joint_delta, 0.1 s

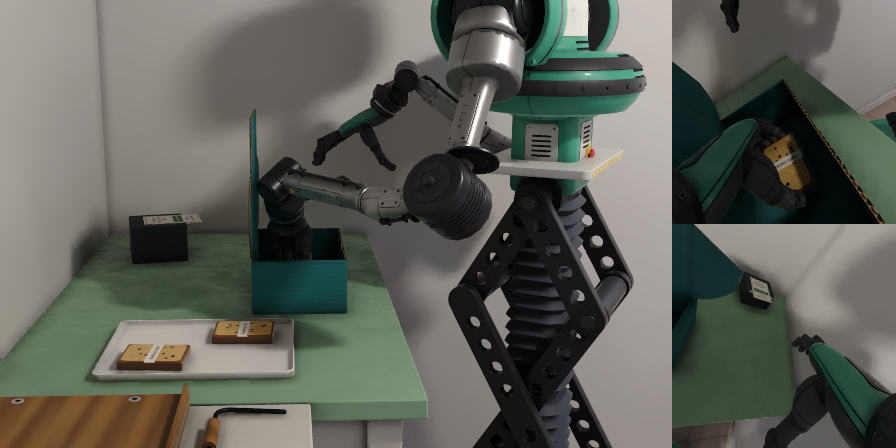R joints 4 13 -22 129 0 -92 21, 404 -109 174, 1 -1 -100, 100 9 1, 96, tips 15 -36 106, 21 130 107, 4 130 109, -13 131 105, -31 125 83. L joints -7 36 -10 107 65 -68 -45, 349 187 32, -10 -8 -99, -51 86 -2, 86, tips 15 3 124, 21 -97 125, 4 -97 125, -12 -97 122, -28 -93 108. Torso joints 406. Base. Camera -393 1464 460, 46 -86 -22, -88 -47 0

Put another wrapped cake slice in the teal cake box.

Rt500500500i500500500m500499500r500499500l500500500 L500500500501499500500486t501500500i500501500m500501500r500501500
